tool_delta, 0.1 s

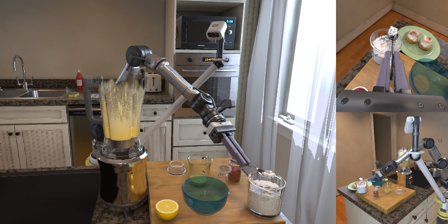R 216 309 640, 43 53 -73, -83 -10 -55, 6. Camera 464, 0 25 97, 100 -1 0

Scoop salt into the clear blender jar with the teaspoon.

R501500500500500500494
